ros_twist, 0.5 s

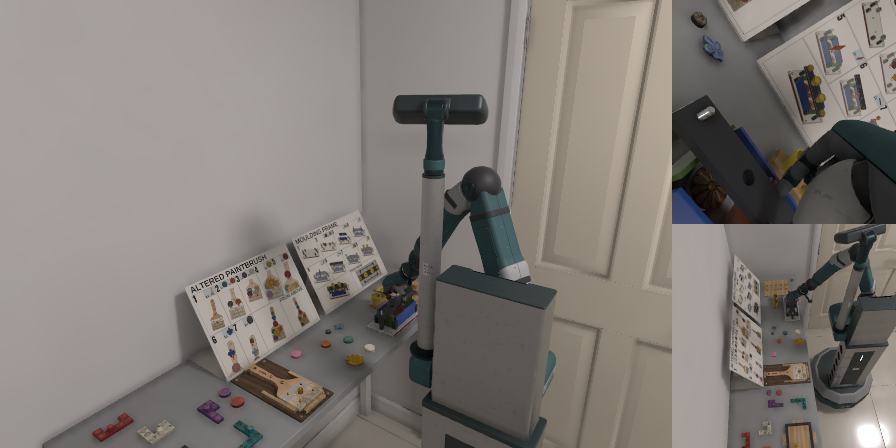R 228 439 76, 29 0 -96, 0 100 -1, 17, tips 15 25 124, 15 69 126, 6 45 63. Base. Camera -1021 -301 870, 74 59 -33, 62 -79 -3

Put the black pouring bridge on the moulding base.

twist: {linear: {x: -0.001, y: 0.000, z: -0.006}, angular: {x: 0.00, y: 0.00, z: 0.00}}
gripper: {position: 0.003}
thumb: {thumb_x: -0.002, thumb_y: -0.014, thumb_z: 0.004}
index: {index_x: -0.003, index_y: 0.015, index_z: 0.004}
middle: {middle_x: 0.000, middle_y: 0.000, middle_z: 0.000}
cmd_vel: {linear: {x: 0.000, y: 0.000}, angular: {z: 0.000}}
